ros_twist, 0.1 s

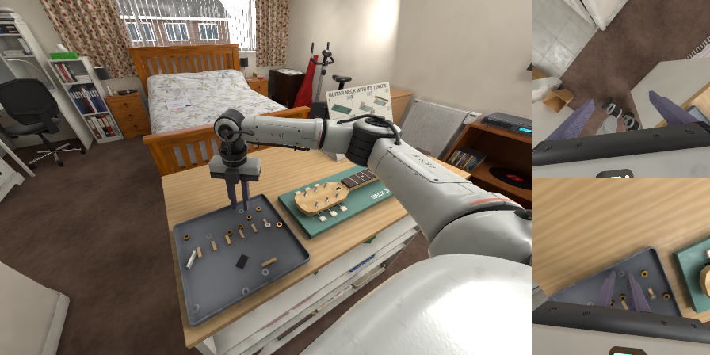R 526 -195 38, 0 0 -100, -64 -77 0, 26. L 440 322 202, 0 0 -100, 74 -68 0, 128. Base. Camera 143 -46 467, 66 -42 -62, -54 -84 0

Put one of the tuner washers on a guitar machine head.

right_twist: {linear: {x: 0.001, y: 0.000, z: -0.066}, angular: {x: 0.00, y: 0.00, z: 0.00}}
right_gripper: {position: 0.026}
left_twist: {linear: {x: 0.000, y: 0.000, z: 0.000}, angular: {x: 0.00, y: 0.00, z: 0.00}}
left_gripper: {position: 0.128}
cmd_vel: {linear: {x: 0.000, y: 0.000}, angular: {z: 0.00}}
